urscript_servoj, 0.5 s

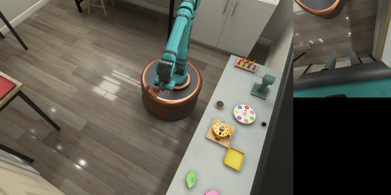R joints 72 -9 108 1 80 7, 215 -480 963, 1 0 -100, 98 18 1, 36. Base. Camera 544 -1037 1952, -34 40 -85, 80 60 -3
servoj([1.2638, -0.1520, 1.8898, 0.0089, 1.4028, 0.1269])
rq_move(172)
set_base([0.000, 0.000, 0.0000])

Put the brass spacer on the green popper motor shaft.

set_base([-0.010, -0.157, -0.1220])
